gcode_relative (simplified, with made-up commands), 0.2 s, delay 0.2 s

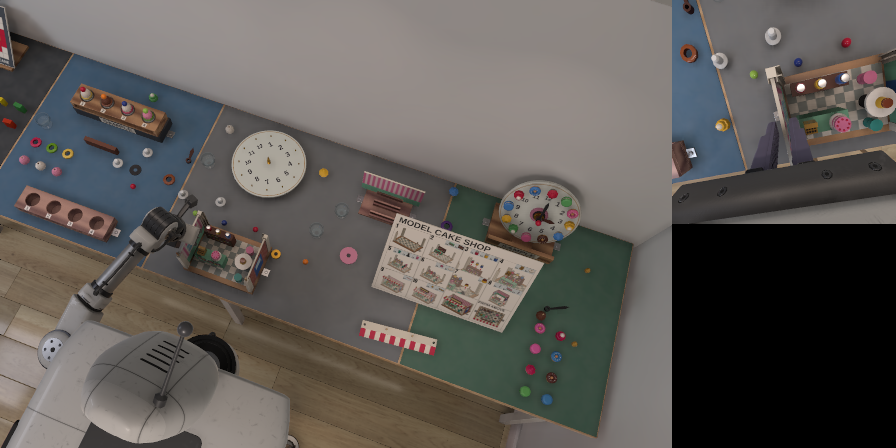R 569 256 121, 25 0 -97, 0 -100 0, 15. Base. Camera 185 -263 1643, 34 9 -94, 34 -94 3

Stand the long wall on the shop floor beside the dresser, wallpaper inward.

G91 G1 X9.8 Y-12.3 Z5.2 A0.0 B-0.4 C7.2 S15.4
